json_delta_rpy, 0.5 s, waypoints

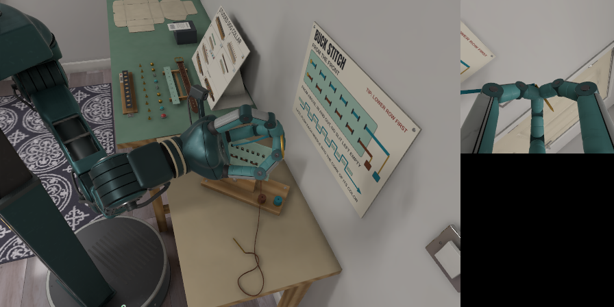R 125 -635 573, 53 -78 32, -82 -39 41, 0, tips 0 -5 138, 10 6 137, -6 3 138. Base. Camera -194 -753 889, 56 37 -74, 59 -81 4

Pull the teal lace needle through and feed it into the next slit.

{"arm": {"position": {"x": -68.0, "y": 36.0, "z": 131.5}, "rotation": {"roll": -24.1, "pitch": 4.7, "yaw": -18.2}, "grip": 0.04, "thumb": {"thumb_x": 0.0, "thumb_y": 15.3, "thumb_z": -12.2}, "index": {"index_x": -17.9, "index_y": -9.9, "index_z": -16.0}, "middle": {"middle_x": 18.9, "middle_y": -10.4, "middle_z": -18.1}}}
